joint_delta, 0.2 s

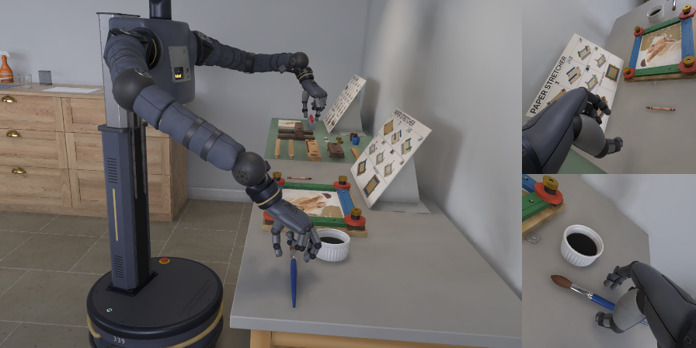R joints 71 54 -100 56 107 -26 -16, 646 -451 42, 0 2 -100, 99 17 0, 47, tips 14 16 124, 24 78 126, 6 78 125, -10 41 60, -21 38 57. L joints 53 72 -52 111 80 -59 0, 514 302 224, 1 0 -100, -82 57 0, 28, tips 15 -17 125, 15 -77 126, 6 -43 74, -10 -40 66, -21 -40 60. Torso joints 691. Base. Camera 827 -1289 501, -29 91 -31, 95 31 4

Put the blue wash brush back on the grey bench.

R594578445613439471581502t500499500i500501500m500500500r500500504l500500502 L498501500501499502500500t500500500i501500500m500500500r500500500l500500500 T501 B500500500
